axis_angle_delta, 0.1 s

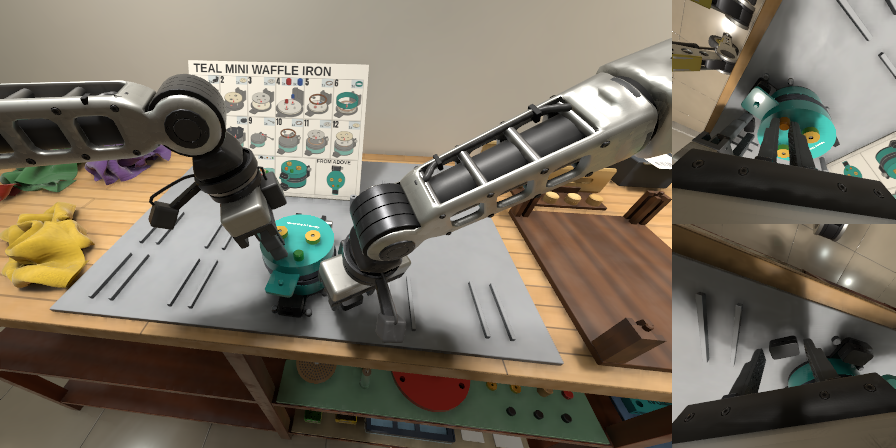R 368 -20 30, 23 12 -97, -45 89 0, 54. L 399 96 111, 9 -24 -97, 94 34 1, 14. Base. Head 1 42. Camera 124 2 406, 74 1 -67, 2 -100 0

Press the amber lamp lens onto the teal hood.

right gripper: 1.4
left position: 0.0 0.0 0.1; rotation: 0.00 -0.02 -1.00 0.5; gripper: 2.6
base: 0.0 0.0 0.0
